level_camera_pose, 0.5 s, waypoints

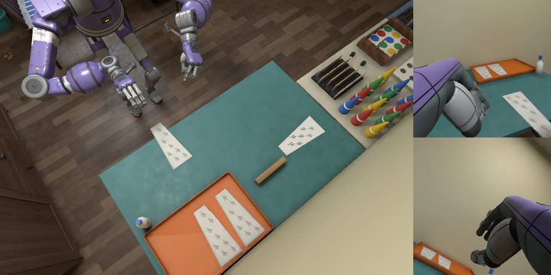R -247 839 466, 52 47 -72, 28 -88 -38, 27, tips 15 26 125, 21 67 125, 4 67 125, -13 68 121. L -79 832 576, -28 81 -52, -56 31 77, 0, tips 21 -44 80, 18 -48 124, 7 -44 74, -10 -40 66. Base. Camera 1021, 1 93 36, 100 -1 0
R438710367552547428528412462027t500500500i500500500m500500500r500500500 L480708394472581448444531577000t500500500i500500500m500500500r500500500 B500500500

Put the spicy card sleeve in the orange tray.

R438753368554547430528412463025t500501500i500499500m500499500r500499500 Lt500499500i500501500
